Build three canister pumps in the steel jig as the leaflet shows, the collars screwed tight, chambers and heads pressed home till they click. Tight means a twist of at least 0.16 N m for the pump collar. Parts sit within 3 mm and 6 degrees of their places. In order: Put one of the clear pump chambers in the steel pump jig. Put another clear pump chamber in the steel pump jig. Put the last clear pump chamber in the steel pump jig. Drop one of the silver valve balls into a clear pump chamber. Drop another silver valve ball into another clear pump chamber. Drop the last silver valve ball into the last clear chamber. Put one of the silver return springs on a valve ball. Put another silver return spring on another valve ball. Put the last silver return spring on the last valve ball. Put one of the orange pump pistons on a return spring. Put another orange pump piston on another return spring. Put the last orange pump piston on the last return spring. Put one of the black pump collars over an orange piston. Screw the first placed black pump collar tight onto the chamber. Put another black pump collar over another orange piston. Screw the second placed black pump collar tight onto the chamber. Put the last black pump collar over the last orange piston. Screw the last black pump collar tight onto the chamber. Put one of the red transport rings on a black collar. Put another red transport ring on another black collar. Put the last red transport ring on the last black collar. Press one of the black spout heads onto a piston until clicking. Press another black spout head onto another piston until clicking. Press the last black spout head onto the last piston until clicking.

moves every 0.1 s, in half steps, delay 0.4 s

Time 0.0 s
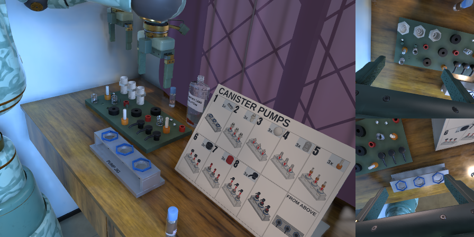C530 R490583453500600501565500424110e492515381 L451587541500600500566500425110e382546525

hold
L498500501
L495500503 B500498499
R498498499 L491498508 B500496499
L489498509 B500494498
L486498513500498500500 B499493497
L482500518 B499491496
L479498521500498500500 B499490496
L479498523500498500500 B499488496
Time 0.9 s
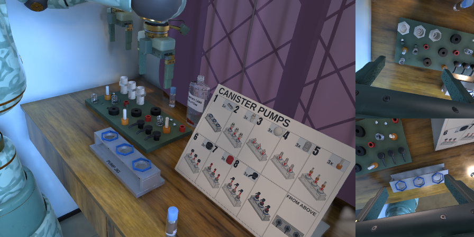C530 R491583453500600501565500424110e493515381 L450587541500600500565500424110e382546525

L476500526 B499487495
L473500528500498500500 B499486494
L471500529500498500500 B499484494
L468498530500496500500 B499484494
